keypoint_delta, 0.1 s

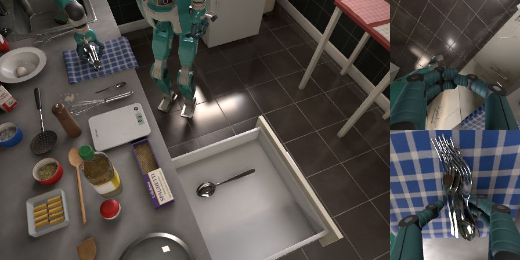R -482 899 990, 1 100 0, -93 1 -37, 43, tips 0 -30 146, 12 29 147, -12 32 146. L 13 797 1001, 1 100 0, -52 0 -86, 0, tips 0 6 128, 12 -3 130, -12 -3 130. Base. Camera 1832, 0 84 54, 100 0 0

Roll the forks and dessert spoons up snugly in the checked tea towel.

R500497500496500498504500502t500500500i500500500m500497501 Lt500500501i500501500m500501500 B500500500
